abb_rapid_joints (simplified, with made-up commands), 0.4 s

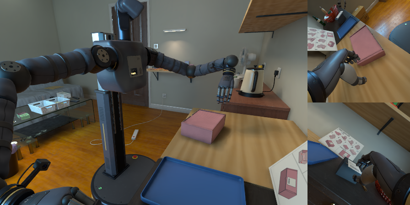R joints 20 86 -62 61 39 59 48, 484 -613 843, 69 27 -68, 63 24 74, 31, tips 15 24 124, 21 69 125, 4 70 125, -12 70 121, -28 72 109. L joints 62 40 -48 81 91 -92 -57, 561 212 891, 0 11 -99, 1 99 11, 62, tips 15 -8 124, 21 -85 125, 4 -85 125, -12 -86 122, -28 -88 109. Torso joints 619. Base. Camera 683 -730 1154, -50 81 -31, 86 52 -1
T_ROB_R: MoveAbsJ [20.2,86.2,-62.5,61.3,39.5,58.6,48.4], v10, fine, tool0;
T_ROB_R: g_MoveTo 30.8;
T_ROB_R: Set_thumb [15.2,23.7,124.3];
T_ROB_R: Set_index [21.3,69.4,125.0];
T_ROB_R: Set_middle [4.5,69.6,124.7];
T_ROB_R: Set_ring [-12.3,70.4,121.4];
T_ROB_R: Set_little [-27.6,72.3,108.7];
T_ROB_L: MoveAbsJ [61.9,39.7,-47.7,81.1,91.0,-91.9,-56.5], v10, fine, tool0;
T_ROB_L: g_MoveTo 62.4;
T_ROB_L: Set_thumb [14.9,-7.8,124.3];
T_ROB_L: Set_index [21.1,-85.1,125.4];
T_ROB_L: Set_middle [4.2,-85.3,125.4];
T_ROB_L: Set_ring [-12.2,-85.9,121.7];
T_ROB_L: Set_little [-27.7,-88.3,109.3];
Set_torso [619.4];
Set_base [0.0,0.0,0.0];

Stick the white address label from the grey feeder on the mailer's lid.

T_ROB_R: MoveAbsJ [21.9,80.8,-61.7,53.5,36.9,61.5,50.0], v80, fine, tool0;
T_ROB_R: g_MoveTo 31.0;
T_ROB_R: Set_thumb [15.3,23.4,124.4];
T_ROB_R: Set_index [21.3,69.5,125.0];
T_ROB_R: Set_ring [-12.4,70.0,121.5];
T_ROB_R: Set_little [-27.7,72.1,108.7];
T_ROB_L: MoveAbsJ [62.0,39.6,-47.8,80.9,90.9,-91.9,-56.5], v10, fine, tool0;
T_ROB_L: Set_thumb [15.0,-7.9,124.3];
T_ROB_L: Set_index [21.1,-85.3,125.3];
T_ROB_L: Set_middle [4.2,-85.1,125.3];
T_ROB_L: Set_ring [-12.2,-86.1,121.7];
